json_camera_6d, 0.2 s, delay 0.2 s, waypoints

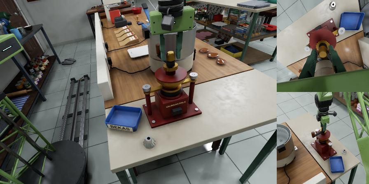R 103 -108 469, 13 77 62, -99 10 8, 36. Base. Camera 461, -13 -77 -62
{"arm": {"position": [0.103, -0.108, 0.469], "rotation": [0.000, 0.625, -0.781, -0.991, 0.104, 0.084], "gripper": 0.036}, "base": [0.000, 0.000, 0.000]}

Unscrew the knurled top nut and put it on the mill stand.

{"arm": {"position": [0.103, -0.108, 0.469], "rotation": [-0.622, 0.552, -0.555, -0.771, -0.311, 0.555], "gripper": 0.036}, "base": [0.000, 0.000, 0.000]}
